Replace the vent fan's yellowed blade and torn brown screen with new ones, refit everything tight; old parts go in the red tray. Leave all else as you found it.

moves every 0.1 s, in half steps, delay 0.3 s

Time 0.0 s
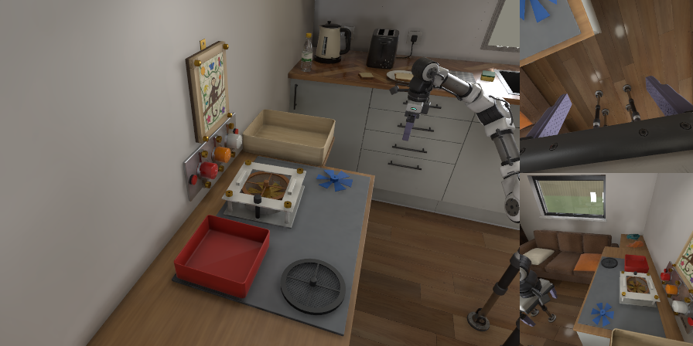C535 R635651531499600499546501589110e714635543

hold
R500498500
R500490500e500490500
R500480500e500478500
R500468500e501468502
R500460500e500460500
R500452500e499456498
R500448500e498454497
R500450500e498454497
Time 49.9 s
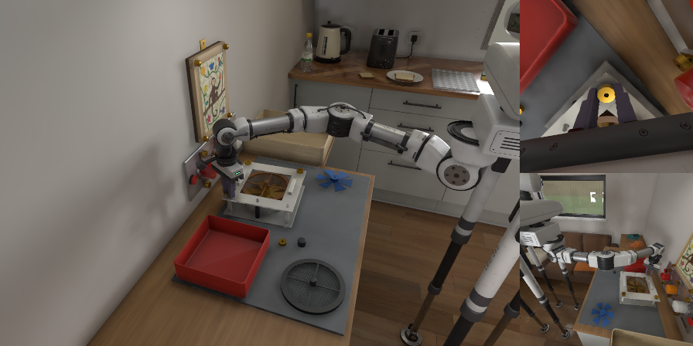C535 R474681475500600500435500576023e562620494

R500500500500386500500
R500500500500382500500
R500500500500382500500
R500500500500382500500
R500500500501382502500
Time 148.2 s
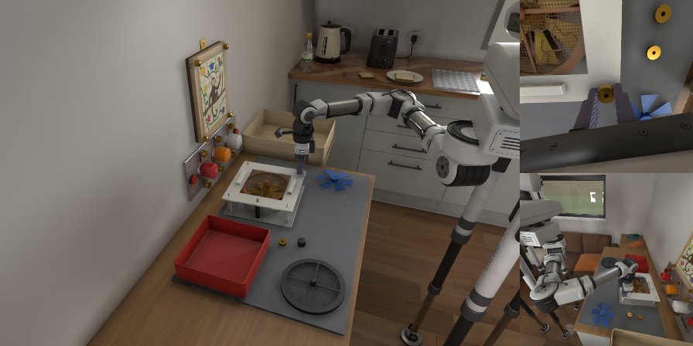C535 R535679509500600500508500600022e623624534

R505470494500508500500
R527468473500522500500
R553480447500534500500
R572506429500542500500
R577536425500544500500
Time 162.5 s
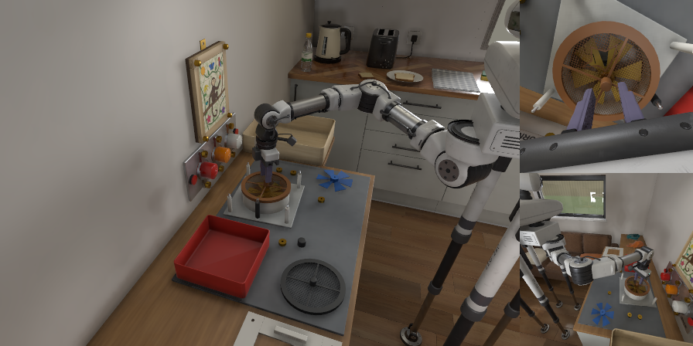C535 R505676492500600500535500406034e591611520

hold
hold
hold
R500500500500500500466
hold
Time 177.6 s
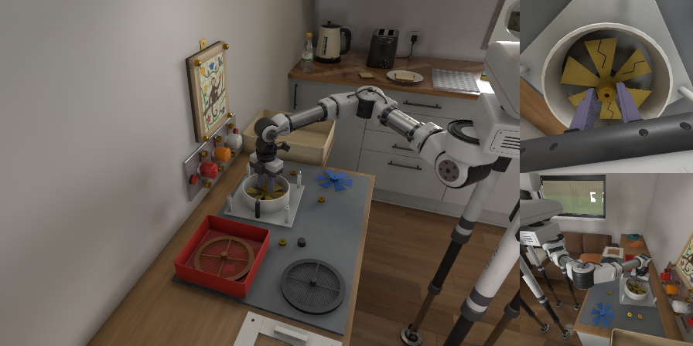C535 R505688492500600500570500428030e590616521

R500500500500618500500
R502500499500618500500
R499500498500618500500
R499500498500618500500
R500500500500618500500
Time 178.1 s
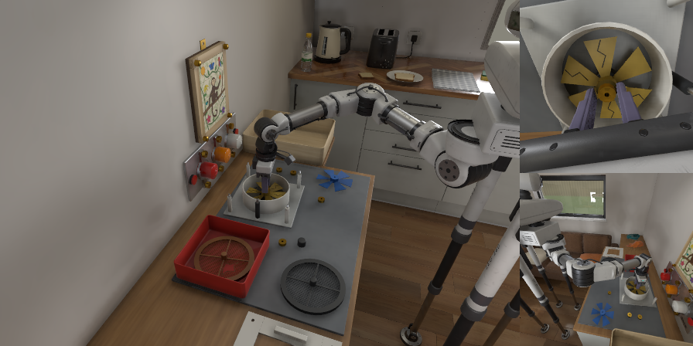C535 R505687492500600500472500404030e590613520

R500500500501618502500
R500500500501618502500
R500500500498618501500
R500500500498618501500
R500500500500618500500
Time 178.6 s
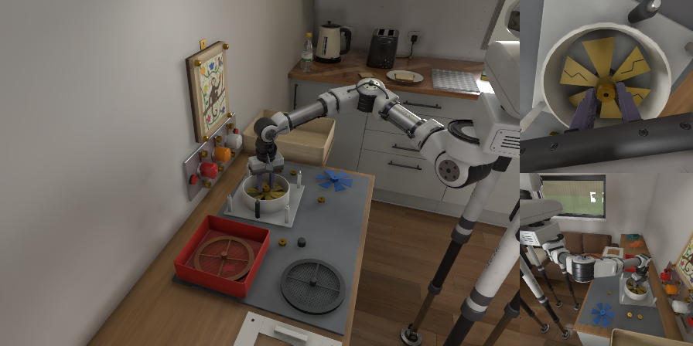C535 R505687492500600500403500478030e589609519

R500500500500592500500
R500500500500548500500
hold
hold
hold
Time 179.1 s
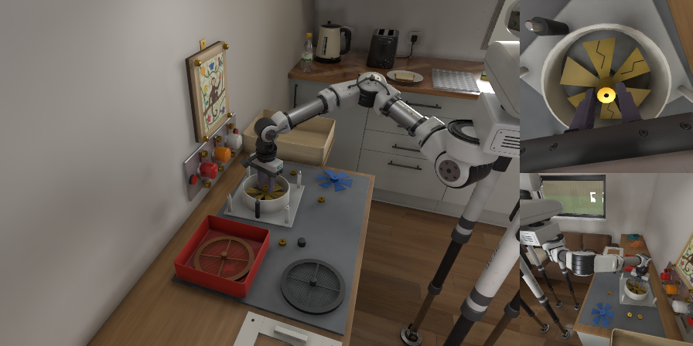C535 R505687492500600500428500570030e589603516

hold
hold
R500502500
hold
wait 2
R500500500500500500470
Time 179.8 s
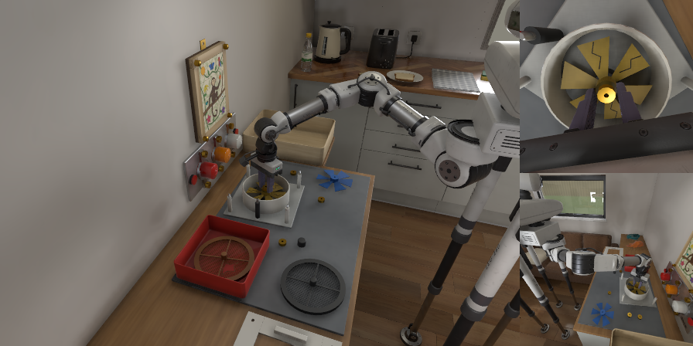C535 R505688492500600500432500574030e589603516

hold
hold
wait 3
R500500500500474500500
R500500500500430500500
R500500500500396500500
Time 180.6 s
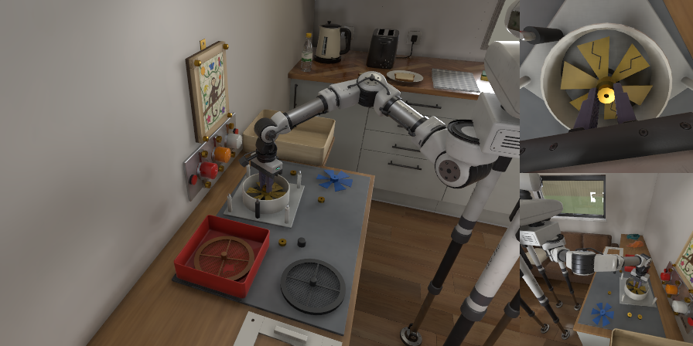C535 R505688492500600500432500574022e589603516

R500500500500384500500
R500500500500382500500
R500500500500382500500
R500500500500382500500
R500500500502382499500
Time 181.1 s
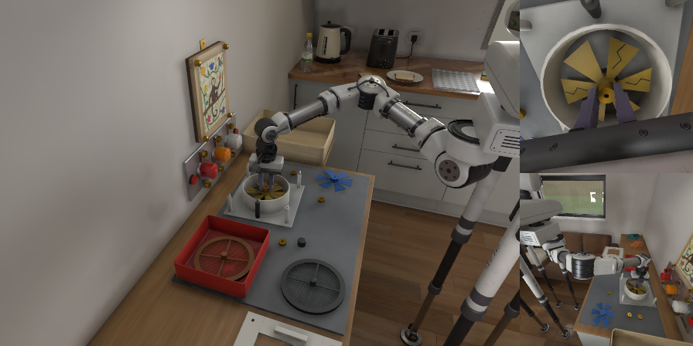C535 R505688492500600500400500509022e589607518

R500500500502382499500
R498500501502382499500
R498500501502382499500
R498498501502382499500
R498498501502382499500
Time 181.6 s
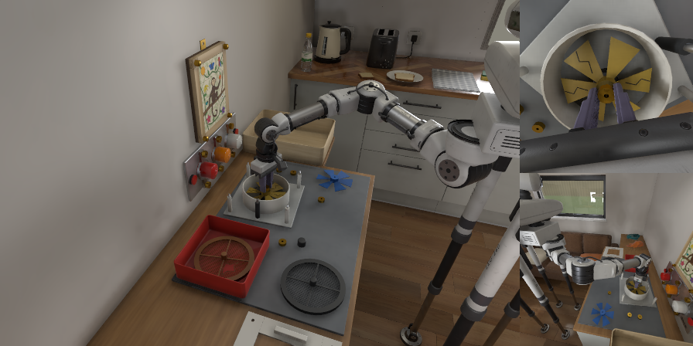C535 R505688492500600500443500418022e590611520

R498498501502382499500
R498498501500382500500
R498498501500382500500
R498498501502382499500
R500498500502382499500
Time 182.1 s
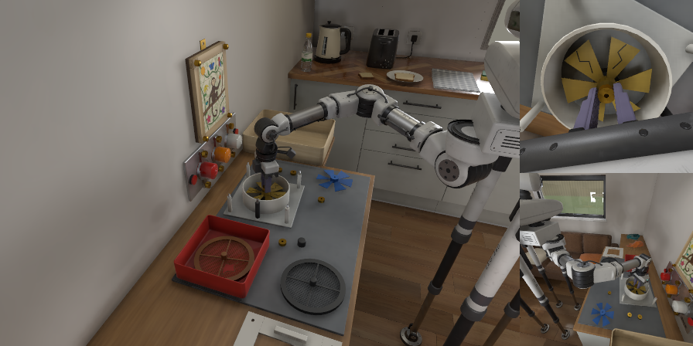C535 R505688492500600500544500410022e590615521

R500498500500382500500
R500498500500382500500
R500498500500382500500
R500498500500382500500
R500498500500382500500
